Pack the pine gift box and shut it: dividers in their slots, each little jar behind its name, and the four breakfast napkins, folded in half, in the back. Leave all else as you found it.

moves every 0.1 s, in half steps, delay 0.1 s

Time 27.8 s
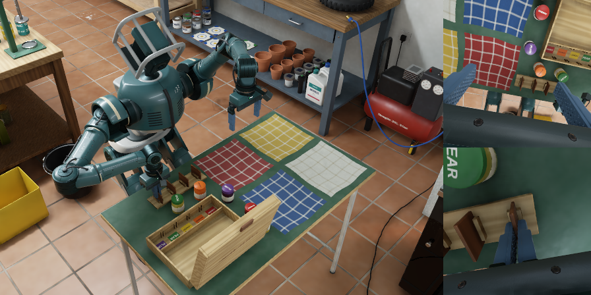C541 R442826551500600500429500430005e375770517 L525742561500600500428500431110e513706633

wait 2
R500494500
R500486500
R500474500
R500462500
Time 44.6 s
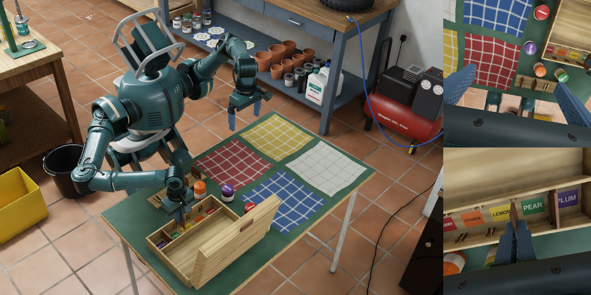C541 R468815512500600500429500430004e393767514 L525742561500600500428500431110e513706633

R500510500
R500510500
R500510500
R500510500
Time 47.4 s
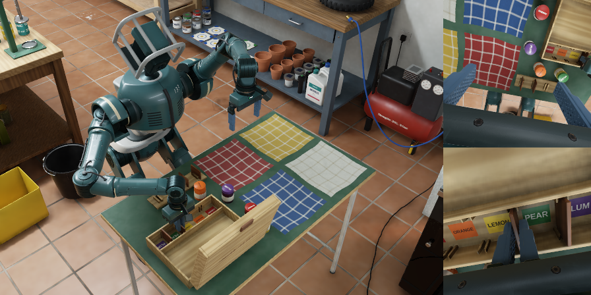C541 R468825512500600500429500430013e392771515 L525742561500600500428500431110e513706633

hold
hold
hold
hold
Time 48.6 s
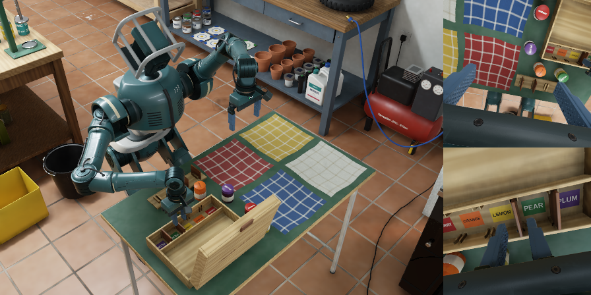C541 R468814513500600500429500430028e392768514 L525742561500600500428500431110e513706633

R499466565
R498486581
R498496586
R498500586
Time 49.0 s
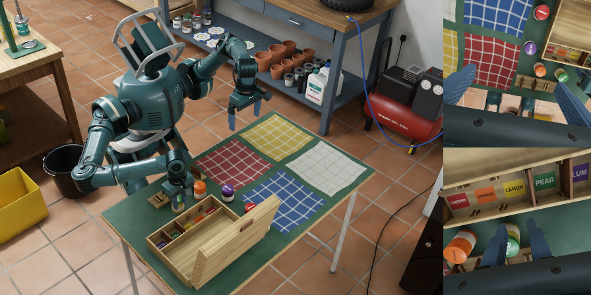C541 R468808526500600499429500430028e393765514 L525742561500600500428500431110e513706633

R498500586
R498500586503500500500
R498500586
R498500586e537494502
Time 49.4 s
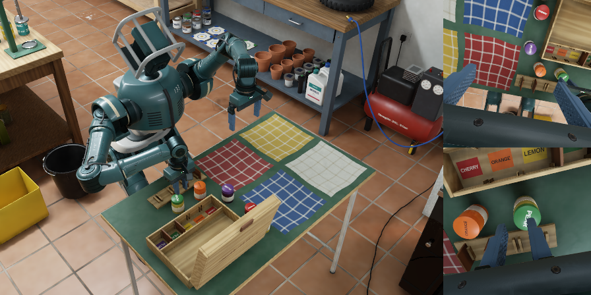C541 R467808544500600500429500430028e397765514 L525742561500600500428500431110e513706633

R497500588e543490505
R497498585
R498500584
R498512581501500501500
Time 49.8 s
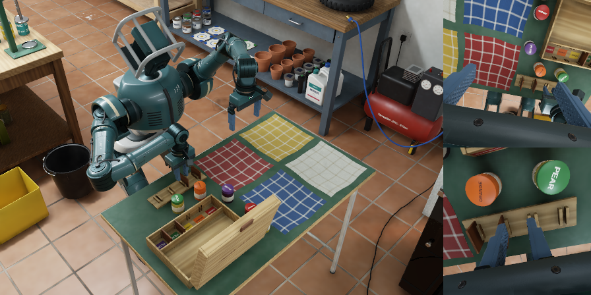C541 R467808562501600500429500430028e406764515 L525742561500600500428500431110e513706633

R498524569
R497538544
R499544518
R499538504
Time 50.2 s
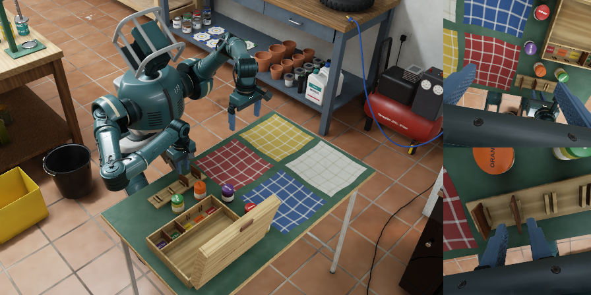C541 R466814574500600500429500430028e416766517 L525742561500600500428500431110e513706633

R500524500
hold
hold
R500500500
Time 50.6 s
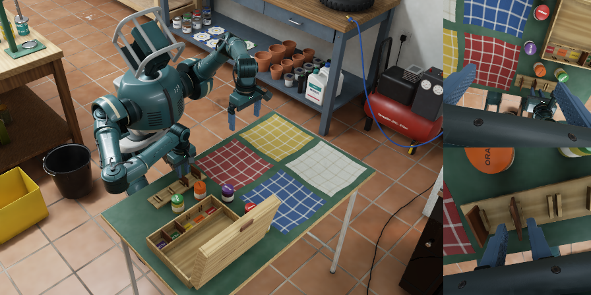C541 R466818574500600500429500430028e416769518 L525742561500600500428500431110e513706633

hold
R500500500500500500492
R500502500
R500504500
R501508501
R503510500
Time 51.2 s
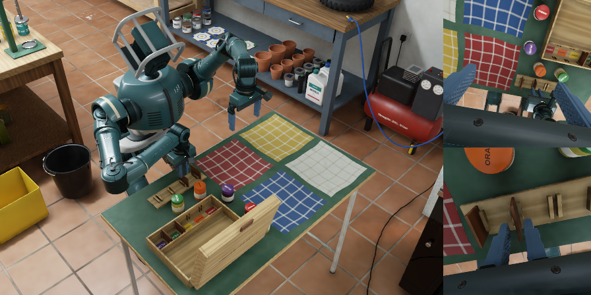C541 R466818574500600500429500430020e416769518 L525742561500600500428500431110e513706633

R501514501
R500518500
R500520500
R500520500
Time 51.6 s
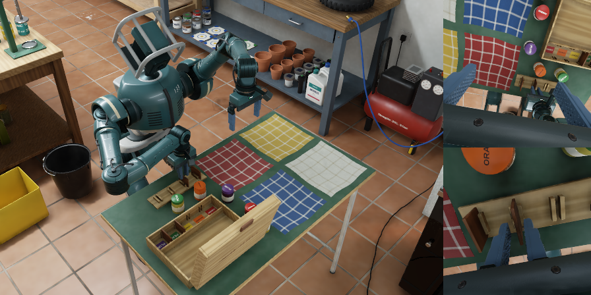C541 R466821574500600500429500430020e416771518 L525742561500600500428500431110e513706633

R500516500
R500514500
R500510500499500501500
R500506500
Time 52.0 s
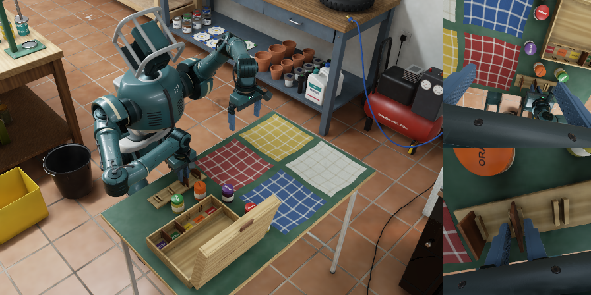C541 R467825574500600500429500430020e416773518 L525742561500600500428500431110e513706633

hold
hold
R500500500500500500480
hold
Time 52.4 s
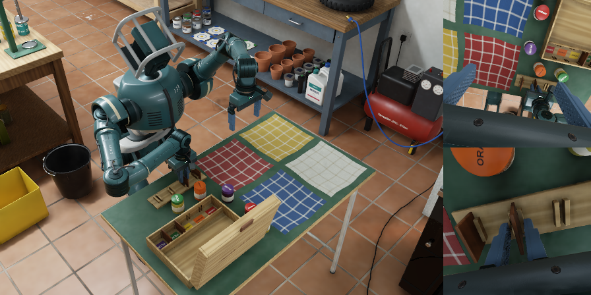C541 R467826574500600500429500430020e416773518 L525742561500600500428500431110e513706633

hold
hold
hold
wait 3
R500494500
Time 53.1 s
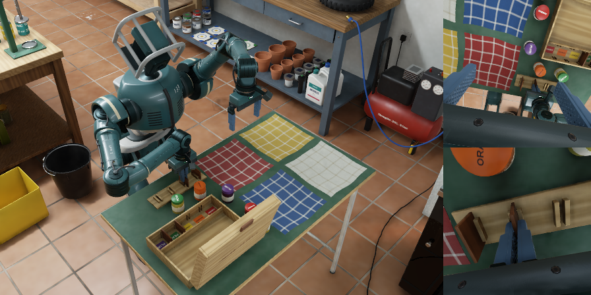C541 R467826574500600500429500430004e416773518 L525742561500600500428500431110e513706633

R500486500
R500474500
R500464500
R500452500
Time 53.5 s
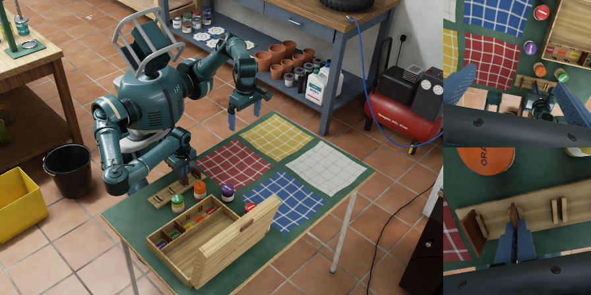C541 R466822574500600500429500430004e416772518 L525742561500600500428500431110e513706633

R501442499501500499500
R503436494
R504438487
R508452469
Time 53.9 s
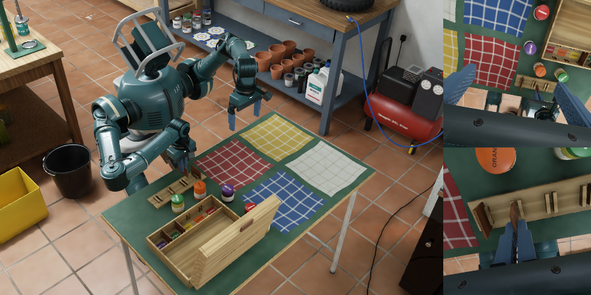C541 R467810573501600500429501430004e416766518 L525742561500600500428500431110e513706633

R513470452
R514486439
R515496435e470496494
R515500435499500499500e470498494
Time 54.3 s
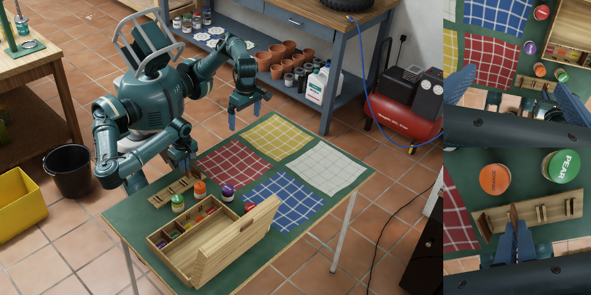C541 R469804563500600501429501430004e412763516 L525742561500600500428500431110e513706633

R515502435e476498496
R515502435
R517500433
R517500433
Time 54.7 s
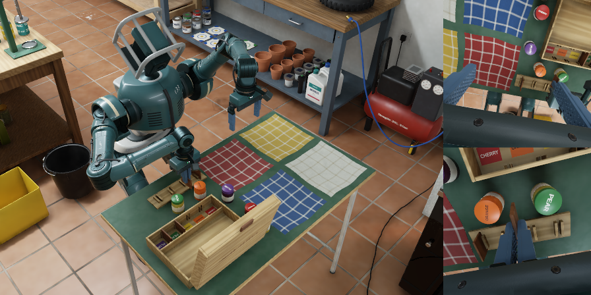C541 R472804550500600501429501430004e406762515 L525742561500600500428500431110e513707633

R515502435
R515502435
R515500435
R515502435
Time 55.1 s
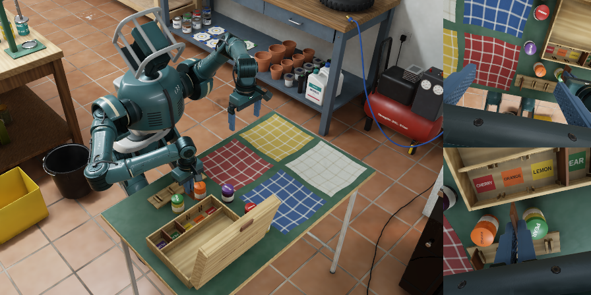C541 R476804536500600501429501430004e404763515 L525742561500600500428500431110e513706633

R515506437499500499500
R514522447
R510536460
R505542477
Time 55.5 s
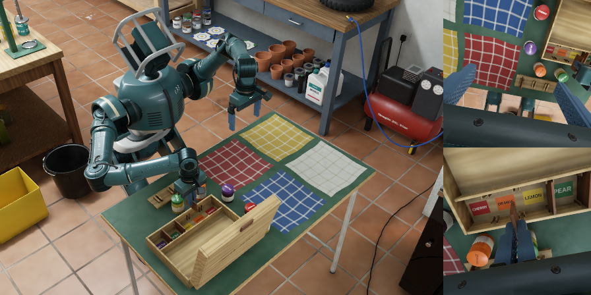C541 R479807524500600501429501430004e404764515 L525742561500600500428500431110e513706633

R503538491
R500530500
R499518501
R499508501
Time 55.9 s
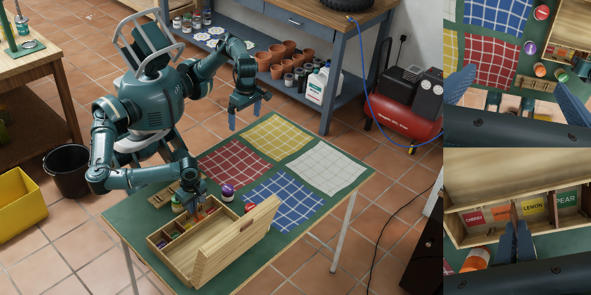C541 R479814522501600500429501430004e404767515 L525742561500600500428500431110e513706633

hold
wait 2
R501500499499500501500
R501502499
R500504500
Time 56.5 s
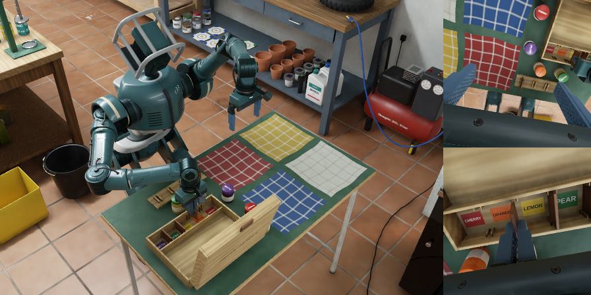C541 R479815522500600500429500430004e404768515 L525742561500600500428500431110e513706633

R500506500
R500508500
R500510500
R500510500
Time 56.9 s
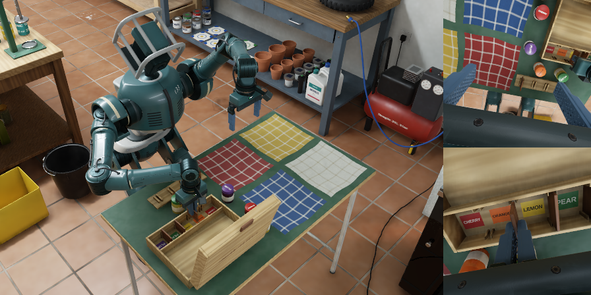C541 R479816522500600500429500430004e404768515 L525742561500600500428500431110e513706633

R500510500
R500512500
R500512500
R500512500
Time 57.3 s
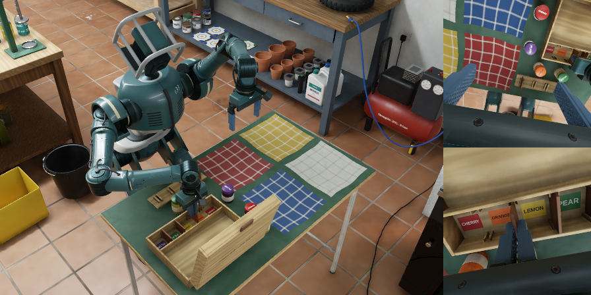C541 R479818522500600500429500430004e404769515 L525742561500600500428500431110e513706633

R500512500
R500512500
R500510500
R500510500
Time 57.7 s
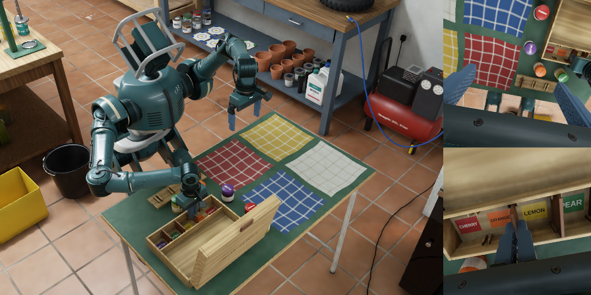C541 R479821522500600500429500430004e404770515 L525742561500600500428500431110e513706633

R500510500
R500510500
R500512500
R500512500
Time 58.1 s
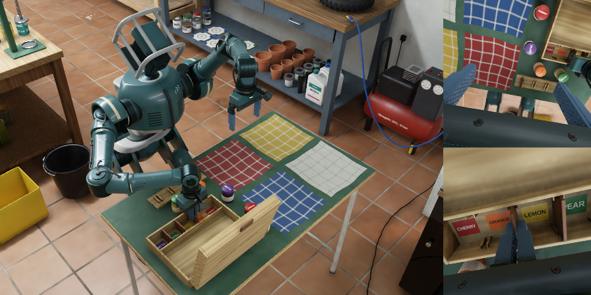C541 R479823522500600500429500430004e404771515 L525742561500600500428500431110e513706633

R500512500
R500510500
R500510500
R500500500
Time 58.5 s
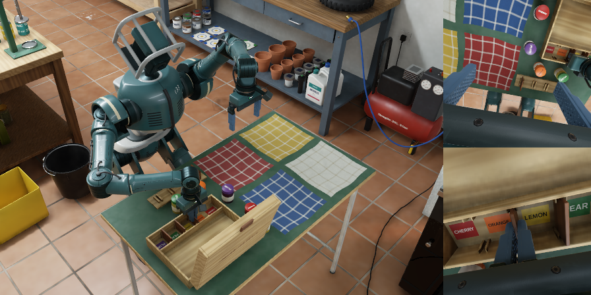C541 R479825522500600500429500430004e404772515 L525742561500600500428500431110e513706633

hold
hold
hold
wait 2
R500500500500500500524
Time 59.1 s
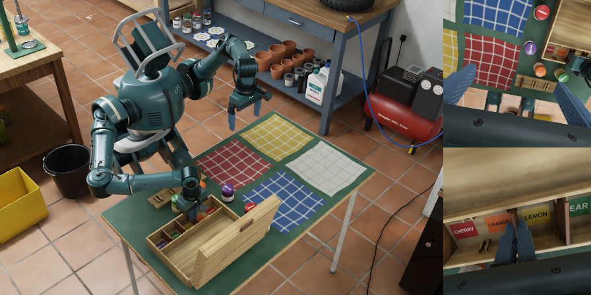C541 R479825522500600500429500430004e404772515 L525742561500600500428500431110e513706633

hold
hold
hold
hold
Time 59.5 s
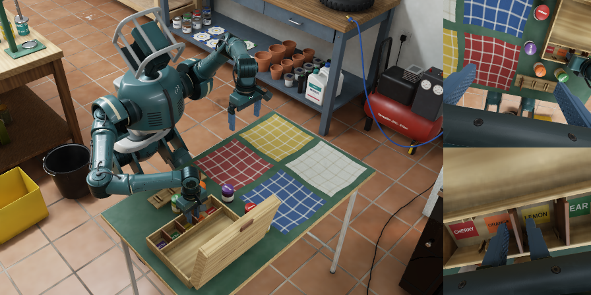C541 R479825522500600500429500430028e404772515 L525742561500600500428500431110e513706633

hold
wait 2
R500494500
R500486500
R500470500
